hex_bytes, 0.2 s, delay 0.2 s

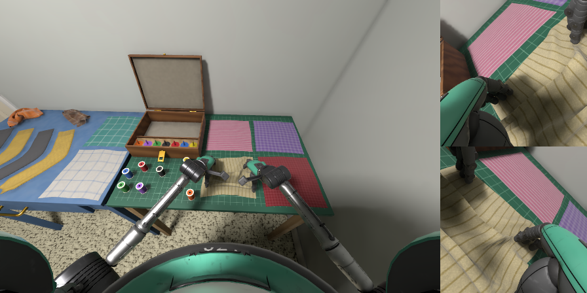R 133 600 322, -4 100 1, -19 -1 98, 96, tips 15 -13 122, 21 106 124, 4 112 124, -13 107 122, -28 104 102. L -46 599 344, 2 100 1, -22 2 -97, 96, tips 15 12 123, 21 -106 124, 4 -106 125, -13 -107 122, -28 -103 103. Base. Head 0 48. Camera 612, 0 76 65, 100 0 0

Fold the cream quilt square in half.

8048037F48008008001F57FF8017F980080080080B7D48038008008008008008007FE8007FA800800800000800800800800800800800800800800800800800800800800800800800800
